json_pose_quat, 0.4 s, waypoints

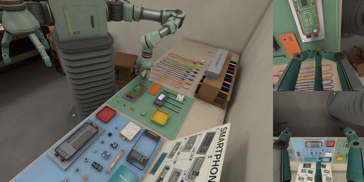R 390 -228 314, 0 0 -100, 0 100 0, 142, tips 0 -82 147, 71 41 147, -71 41 147. L 335 284 44, 0 0 -100, -63 -77 0, 4, tips 0 11 147, 8 -9 146, -6 -4 144. Base. Camera 981 -130 584, -66 38 -65, 45 89 6
{"right": {"position": [0.390, -0.228, 0.314], "rotation": [0.001, 0.000, -1.000, 0.000], "gripper": 0.142, "thumb": [0.000, -0.082, 0.147], "index": [0.071, 0.041, 0.147], "middle": [-0.071, 0.041, 0.147]}, "left": {"position": [0.335, 0.284, 0.044], "rotation": [0.002, 0.942, -0.337, 0.000], "gripper": 0.004, "thumb": [0.000, 0.011, 0.147], "index": [0.008, -0.009, 0.146], "middle": [-0.006, -0.004, 0.144]}, "base": [0.000, 0.000, 0.000]}

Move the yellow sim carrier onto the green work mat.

{"right": {"position": [0.390, -0.229, 0.314], "rotation": [0.000, 0.000, -1.000, 0.000]}, "left": {"position": [0.331, 0.290, 0.017], "rotation": [0.002, 0.936, -0.353, -0.001], "gripper": 0.000, "thumb": [0.000, 0.006, 0.144], "index": [0.004, -0.002, 0.143], "middle": [-0.006, -0.003, 0.144]}}
